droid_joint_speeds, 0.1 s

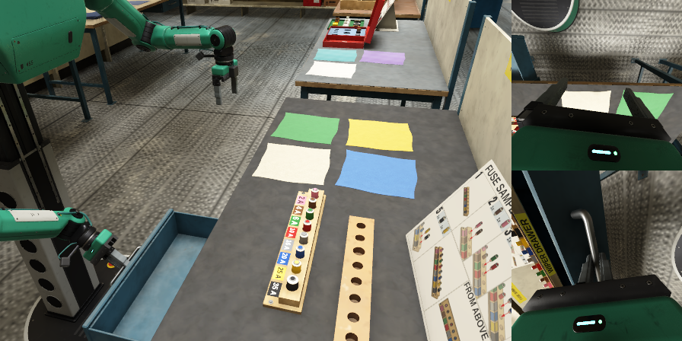R joints 6 29 -88 81 -51 -63 27, 308 -144 716, 77 0 -64, -64 0 -77, 12. L joints -4 52 -3 112 52 -97 10, 429 459 1021, 0 0 -100, 16 99 0, 110. Torso joints 886. Base. Camera 909 -811 1555, -24 81 -54, 96 27 -3

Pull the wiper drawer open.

[-0.04, 0.00, -0.01, 0.01, -0.03, -0.03, 0.01, 1.00, 0.00, 0.00, 0.00, 0.00, 0.00, 0.00, 0.00, 0.00, 0.000, 0.000, 0.000, 0.00]
